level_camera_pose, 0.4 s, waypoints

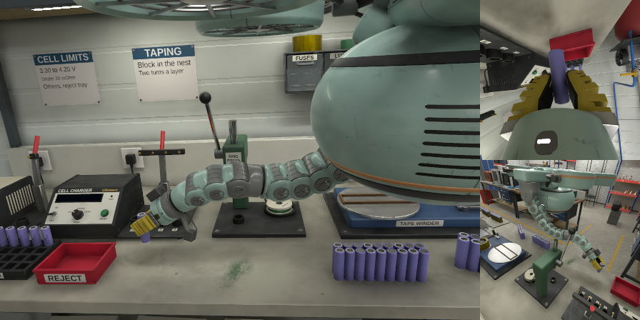R -262 368 712, -82 54 20, -24 1 -97, 18. Camera 1410, -2 29 96, 100 5 0
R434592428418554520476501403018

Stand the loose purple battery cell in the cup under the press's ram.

R463597451427554542451500413007
